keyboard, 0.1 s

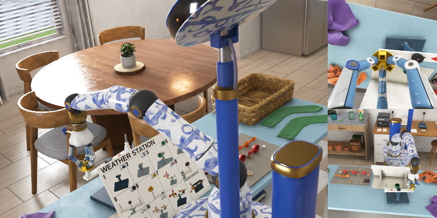R -386 847 1339, -2 100 -4, 91 3 41, 23, tips 0 -19 146, 17 10 145, -16 10 146. Base. Camera 1048, -4 43 90, 100 10 0

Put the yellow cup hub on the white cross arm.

> z12 thumb 0 1 0 index -1 0 0 middle 1 0 0
